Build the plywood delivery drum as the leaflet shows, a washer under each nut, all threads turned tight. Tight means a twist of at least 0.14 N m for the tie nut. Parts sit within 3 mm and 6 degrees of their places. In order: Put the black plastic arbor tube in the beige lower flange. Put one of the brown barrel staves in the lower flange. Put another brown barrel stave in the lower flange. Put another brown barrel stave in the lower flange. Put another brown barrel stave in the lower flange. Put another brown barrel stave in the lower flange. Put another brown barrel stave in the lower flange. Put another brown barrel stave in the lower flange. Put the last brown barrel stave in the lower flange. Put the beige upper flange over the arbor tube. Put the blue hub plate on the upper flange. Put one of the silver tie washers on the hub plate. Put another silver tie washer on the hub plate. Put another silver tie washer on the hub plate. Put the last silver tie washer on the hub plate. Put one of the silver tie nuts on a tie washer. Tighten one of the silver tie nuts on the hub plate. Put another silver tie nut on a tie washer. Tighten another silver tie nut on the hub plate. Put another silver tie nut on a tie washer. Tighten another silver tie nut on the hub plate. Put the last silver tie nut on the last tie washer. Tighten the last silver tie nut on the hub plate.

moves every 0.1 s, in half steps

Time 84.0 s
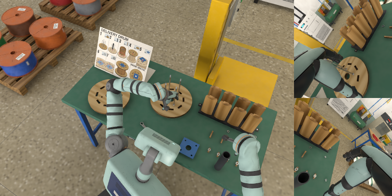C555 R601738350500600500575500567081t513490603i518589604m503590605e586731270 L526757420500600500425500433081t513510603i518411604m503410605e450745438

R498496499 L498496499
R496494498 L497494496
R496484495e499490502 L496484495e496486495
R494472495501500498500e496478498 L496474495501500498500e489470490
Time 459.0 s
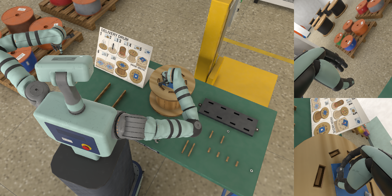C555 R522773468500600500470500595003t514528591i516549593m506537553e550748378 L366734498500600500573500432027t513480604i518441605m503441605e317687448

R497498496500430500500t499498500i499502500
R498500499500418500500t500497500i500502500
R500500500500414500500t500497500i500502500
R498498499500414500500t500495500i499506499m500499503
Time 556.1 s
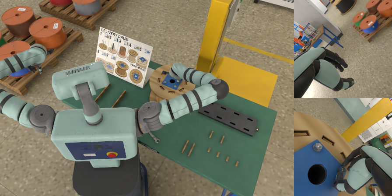C555 R545773475501600499542500591010t514524590i515555591m506537562e572698398 L346734458500600501593500463027t513480604i518441605m503441605e318688393

R502496501502474501500i501496501
R502498501i500495500
R500498500501506503500t500502500i500496500
R499498497501540503500t500503497i500495497
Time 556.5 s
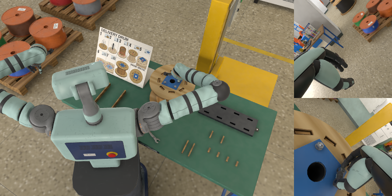C555 R545773475500600500538500593005t515526591i515550592m506537562e573698396 L346734458500600500593500463027t513480604i518441605m503441605e318688393

R500498496500580500500t501511493i502489493m500500497
R499498497500602500500t502519488i504483487
R498496499501610498500i504483488
R498494499501610498500t503518490i504483489m500500497
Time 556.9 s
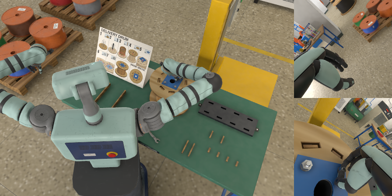C555 R545774474500600500593500537001t513529589i516548590m506537559e568701410 L346734458500600500593500463027t513480604i518441605m503441605e318688393

R498494499501610498500t503517491i503484490
R499494497500612500500t504516492i503486491m500500497
R497494496500610500500t504513493i503487492m500500497
R496496498498610499500t504511495i502490494
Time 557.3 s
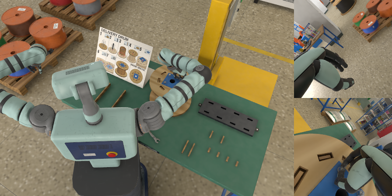C555 R545773474500600500590501456001t514529590i515548591m506537555e559704423 L346734458500600501593500463027t513480604i518441605m503441605e318688393

R498496499498610499500t502508496i501492496m500500498
R496496500500612500500t502506497i501494497m500500498
R496496500501612498500t501505498i501495497m500501498
R497496501500610500500t501504498
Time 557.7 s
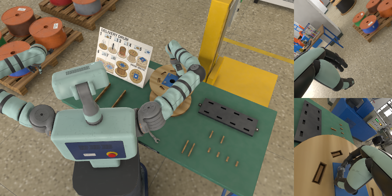C555 R544773474500600500526500403003t515528590i515549592m506538553e554709429 L346734458500600501593500463027t513480604i518441605m503441605e318688393

R497496501500610500500
R497496501500608500500t501505498i501493496
R500496500500608500500t501506498i501492496
R500496500502610501500t501506497i502491495e533558463
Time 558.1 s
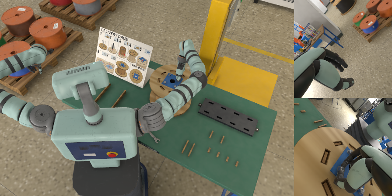C555 R544773475501600500446501416003t515529590i515549591m506538553e557718427 L346734458500600501593500463027t513480604i518441605m503441605e318688393

R500496500502610501500t501507497
R500498500501610503500
R500498500501608503500t500506497
R501496498502608501500i501492496
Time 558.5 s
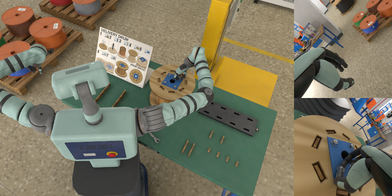C555 R544773475501600500401501484003t515528590i516549591m506538553e566731413 L346734458500600500593500463027t513480604i518441605m503441605e318687393

R501496498502610501500e527564417
R501496498501610503500t501508497
R501496498501610503500
R501496498502608501500e500554435
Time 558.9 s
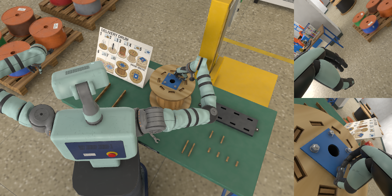C555 R545773475501600500422501563003t515528590i516548591m506538553e570744394 L346734458500600500593500463027t513480604i518441605m503441605e318687393

R499496497502606501500t501506497i501494496
R499496497501570503500t500502499i500497499
R498496499501526503500t500499500i500500499
R498496499500504500500t500499500i500501500
